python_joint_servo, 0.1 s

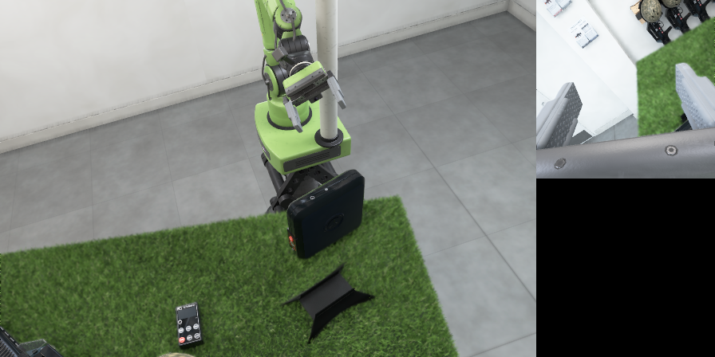R joints -98 -16 -9 140 6 -30 -154, 58 402 391, 9 99 -7, 90 -11 -41, 94. Torso joints 325. Camera 293 1078 1030, -10 -64 -76, -95 28 -12
arm.servo_j([-1.715, -0.273, -0.154, 2.437, 0.107, -0.527, -2.696])
arm.gripper.move(0.094)
torso.move(0.325)

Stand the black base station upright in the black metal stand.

arm.servo_j([-1.715, -0.272, -0.155, 2.436, 0.105, -0.526, -2.697])
